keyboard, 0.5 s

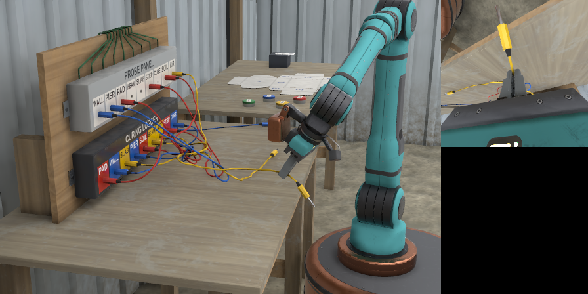R 160 547 1527, -46 85 24, -47 0 -88, 4. Camera 637, 0 30 95, 100 1 0

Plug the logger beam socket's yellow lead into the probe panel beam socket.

> a43 r4 s64 k8 e27 l8
